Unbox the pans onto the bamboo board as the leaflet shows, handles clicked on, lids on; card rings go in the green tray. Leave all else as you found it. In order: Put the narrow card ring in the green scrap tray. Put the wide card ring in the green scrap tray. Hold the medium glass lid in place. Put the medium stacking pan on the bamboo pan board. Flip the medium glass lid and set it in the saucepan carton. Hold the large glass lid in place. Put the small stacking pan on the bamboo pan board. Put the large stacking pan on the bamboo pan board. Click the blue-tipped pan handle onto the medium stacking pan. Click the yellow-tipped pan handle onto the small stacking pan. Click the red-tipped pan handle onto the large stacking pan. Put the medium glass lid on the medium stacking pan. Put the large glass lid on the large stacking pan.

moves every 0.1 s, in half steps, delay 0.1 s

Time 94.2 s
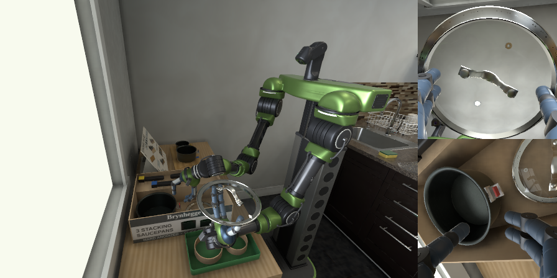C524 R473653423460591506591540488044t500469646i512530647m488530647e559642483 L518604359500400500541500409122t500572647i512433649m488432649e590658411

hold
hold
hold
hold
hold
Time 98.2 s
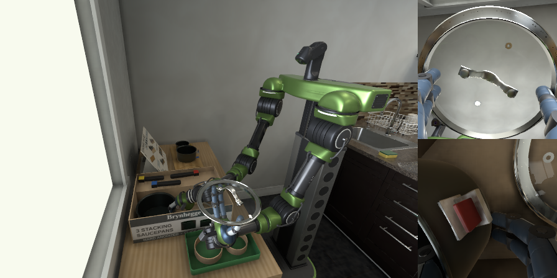C524 R467685423460591505591541489013t500481646i512512647m488512647e559645486 L518604360500400500541500409122t500572647i512433649m488432649e590658411

Ri500495500m500494500
Ri500495500m500495500
Rt500507498i500496498m500496498
Rt500517493i500490494m500490494
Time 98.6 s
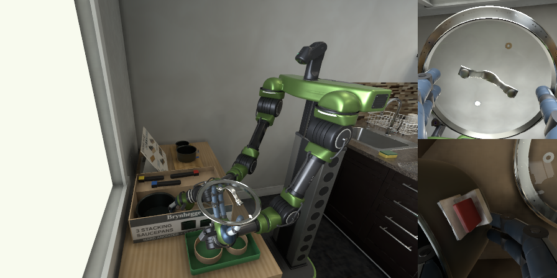C524 R467685423460591505591541489007t500482646i512506647m488505647e559645486 L518604360500400500541500409122t500572647i512433649m488432649e590658411

Rt500525487i500484490m500484490
R503498503t500524486i500484490m500483490
Rt500524487i500483491m500483491
hold
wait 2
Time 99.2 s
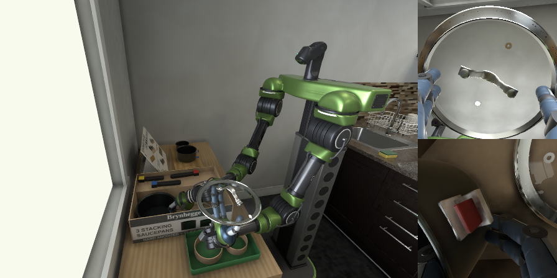C524 R466686423461592505591540489000t500487644i512503644m488502645e559645486 L518604360500400500541500409122t500572647i512433649m488432649e590658411

R503496503
R503492503
R503482503
R503468503500500506500
R503448500499500508500
R503430500501500510500
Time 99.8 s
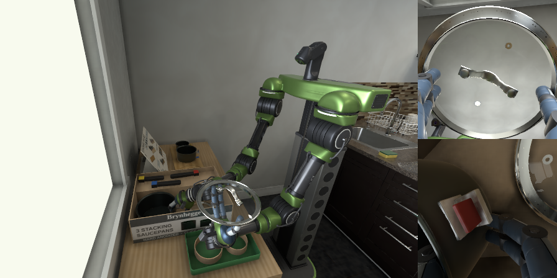C524 R467683424460592505591540489000t500487644i512503645m488503645e559645487 L517604359500400500541500409122t500572647i512433649m488432649e590658411

R503410500501500510500
R504392502501500510500
R505386506501500510500i500482490m500482489
R505386512
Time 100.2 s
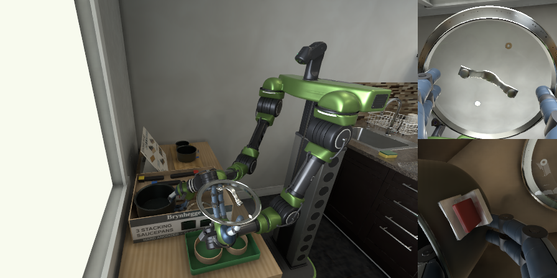C524 R467668423457590505590543489000t500487644i512503645m488503645e559644486 L518604360500400500541500409122t500572647i512433649m488432649e590658411

R507402526501500507500
R510418542
R514440562501498504500
R515456579
